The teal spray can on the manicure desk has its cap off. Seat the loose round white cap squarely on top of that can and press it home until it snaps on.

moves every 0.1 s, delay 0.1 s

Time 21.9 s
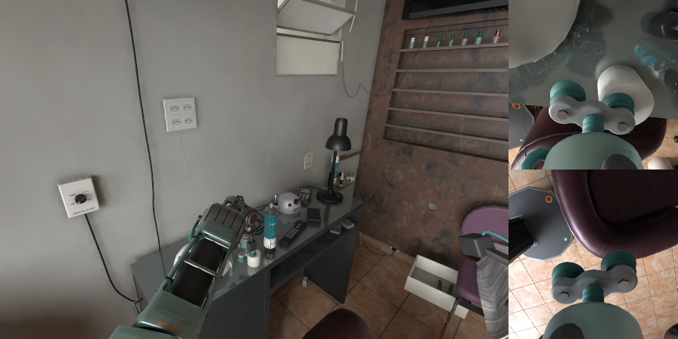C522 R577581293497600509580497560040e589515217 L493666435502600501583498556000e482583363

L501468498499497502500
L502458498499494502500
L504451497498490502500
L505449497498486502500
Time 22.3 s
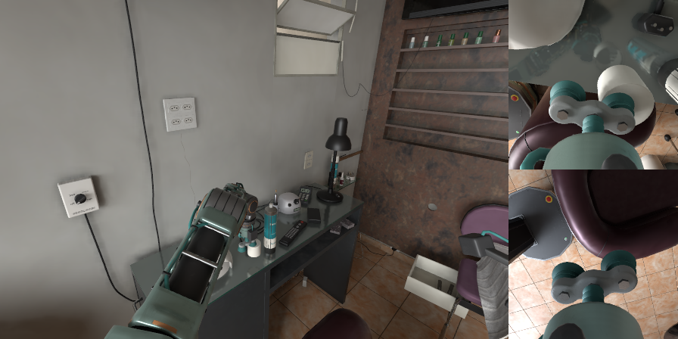C522 R577581293497600509580497560040e589515217 L494648434502600502577497563000e483569361

L505449498498484502500
L505449498498483502500
L505449497498483502500
L505448497498483502500
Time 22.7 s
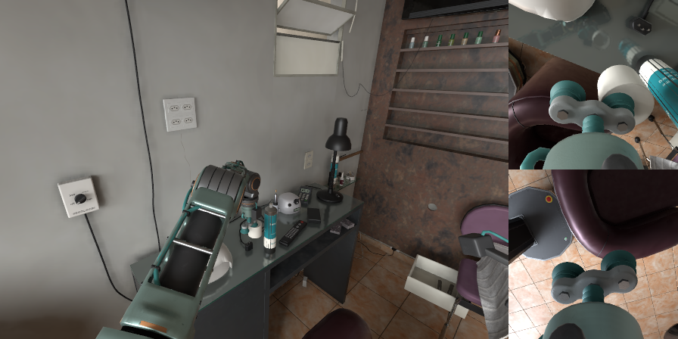C522 R577581293497600509580497560040e589515216 L496626434502600502559497580000e483554357

L506449498498483502500
L509452501499483501500
L517464509502485499500
L525478518506487498500
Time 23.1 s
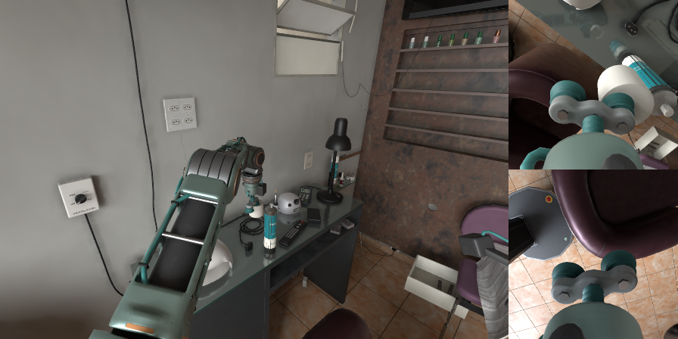C522 R577581293497600509580497560040e589515217 L499608434502600504540496591000e481547354

L529494524509491497500
L529503525510494497500
L523507520508496498500
L516505513505497498500
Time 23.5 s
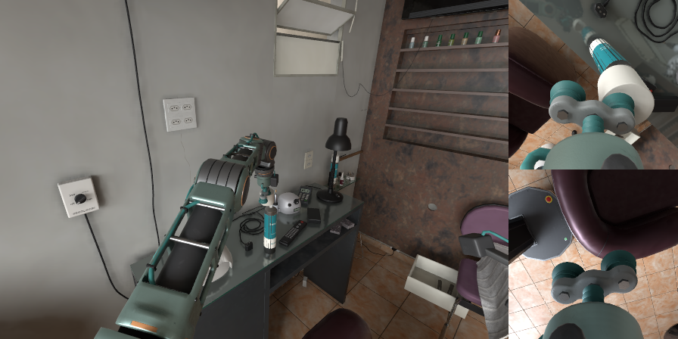C522 R577581293497600509580497560040e589515216 L512606445505598520527479594000e486554356

L508503506
hold
hold
hold
L500500498497500501500
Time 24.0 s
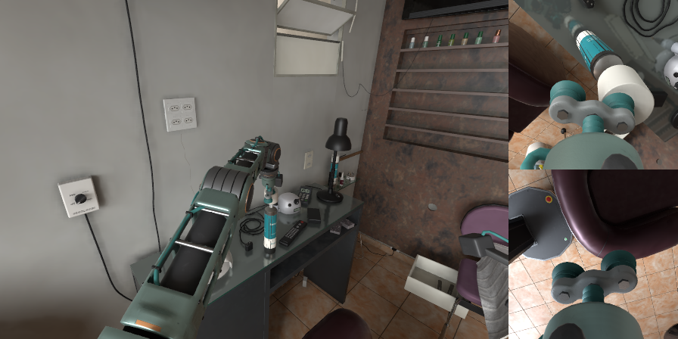C522 R577581293497600509580497560040e589515217 L514606447507597523526476594000e487557357

hold
L499505498496500501500
L499512499496500502500
L499518499495500502500
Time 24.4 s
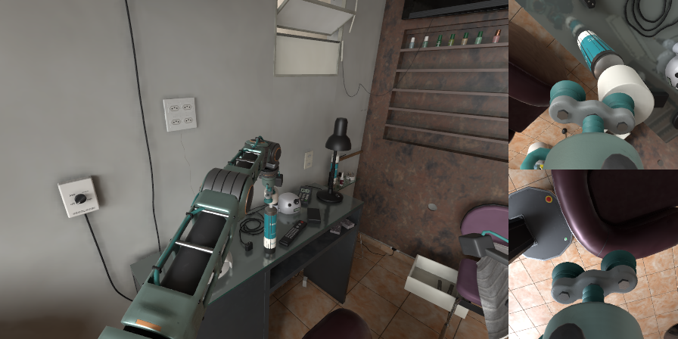C522 R577581293497599509580497560040e589515217 L514607447506597521526478594000e487561358

L499519498495500502500
L499517498495500502500
L499512498496500501500
L499507498
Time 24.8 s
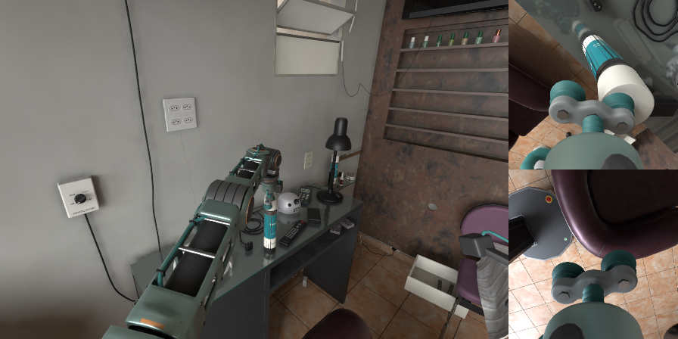C522 R577581293497600509580497560040e589515216 L514614447504598517526482595000e487569360

L501503500500500500500
L501502501
L500503499
L499503498
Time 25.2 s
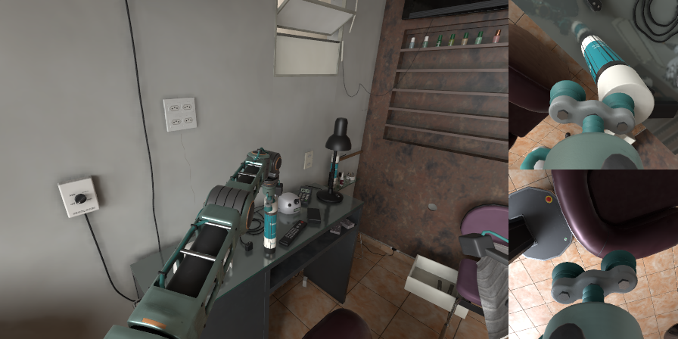C522 R577581293497599509580497560040e589515217 L514616449505598519526481595000e487570360

hold
hold
L499502498500500500530
hold
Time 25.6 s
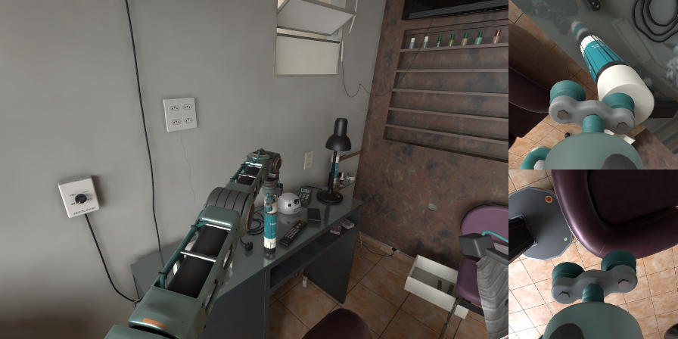C522 R577581293497599509580497560040e589515217 L514616449505598519526480595000e487570361

hold
hold
L500500499499500500500
L501496500503500499500
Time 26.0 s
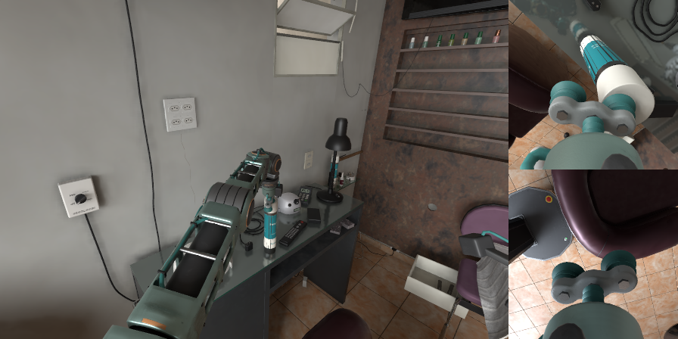C522 R577581293497600509580497560040e589515216 L514617448505598520526480594040e487567360

L501491501508500498500
L501485503512500497500
L501481504515500496500
L501481506516500495500
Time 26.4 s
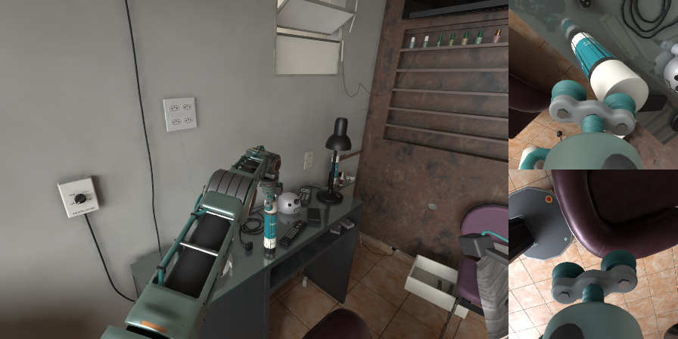C522 R577581293497600509580497560040e589515216 L515613449508594532525467591040e490553354

L501483507517500495500
L502487509518500495500
L502490511518500495500e507484488
L503493512518500495500
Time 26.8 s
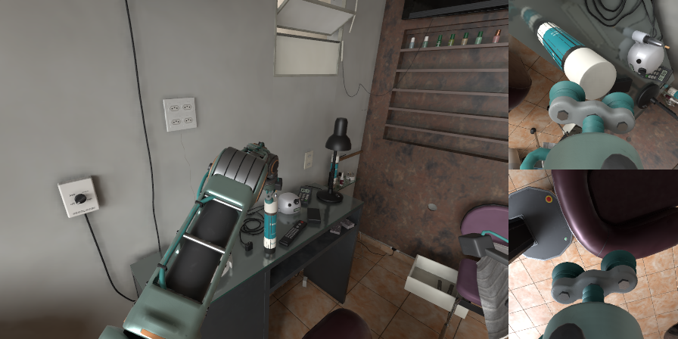C522 R577581293497600509580497560040e589515217 L515606453515582555522443579040e494544348

L503495512517500495500
L503495512517500495500
L503495511517500496500
L503495510516500496500
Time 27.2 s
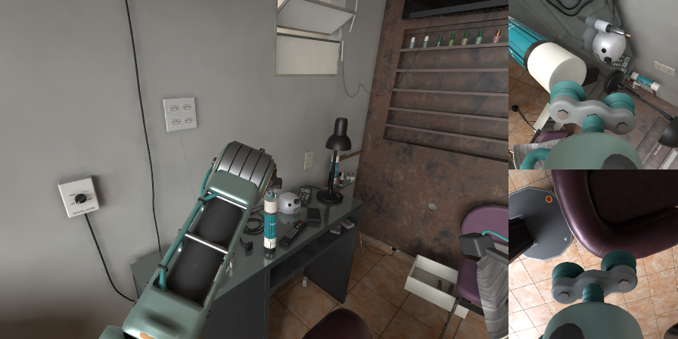C522 R577581293497600509580497560040e589515216 L516604458520565573517424563040e497542346

L502495509514500496500
L501496507511500497500
L501498505508500498500
hold
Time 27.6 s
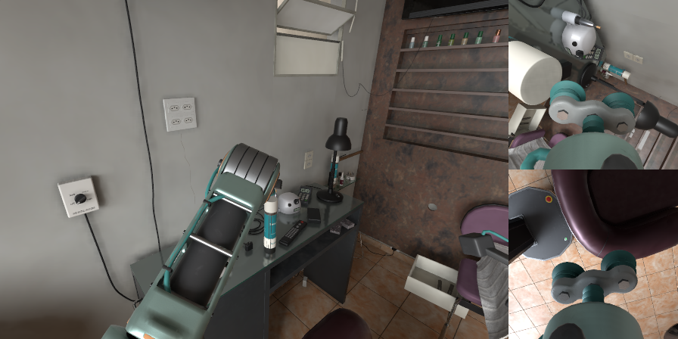C522 R577581293497600509580497560040e589515216 L517602461523551583513414549040e498543347

L501500500502500499500
hold
hold
hold
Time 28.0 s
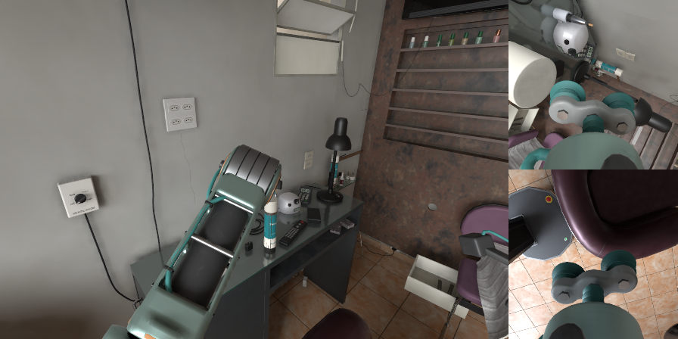C522 R577581293497600509580497560040e589515216 L517602462524546585512411545040e499544347

hold
L500500501
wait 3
L499505501
L499510503
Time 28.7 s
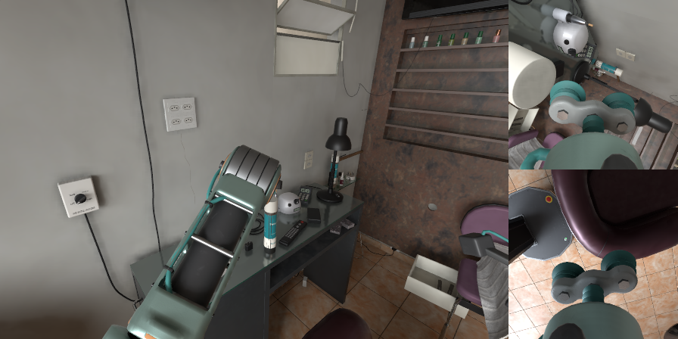C522 R577581293497600509580497560040e589515216 L517602462524547585512411545040e499545347

L500511503
L500510501
L500510500
L500510499
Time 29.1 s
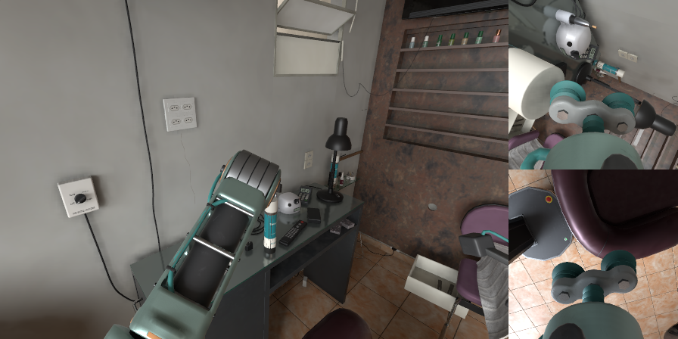C522 R577581293497600509580497560040e589515216 L517606463524546585512411545040e499547348

L499512499
L499514501
hold
L499511502
